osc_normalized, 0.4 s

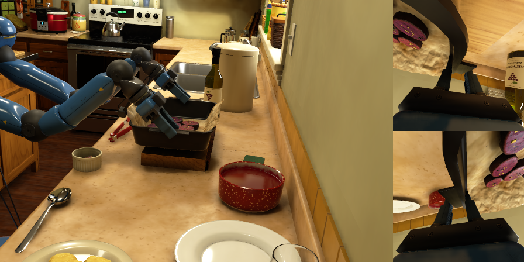R 846 -225 1059, 70 6 -72, 0 100 8, 32. L 840 139 1062, 79 -5 -61, 0 100 -8, 32. Camera 1006 -1408 1478, -7 94 -33, 99 10 7

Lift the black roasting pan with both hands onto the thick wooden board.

[0.045, 0.324, -0.034, 0.000, 0.000, 0.000, 0.74, 0.047, 0.324, -0.034, 0.000, 0.000, 0.000, 0.74]
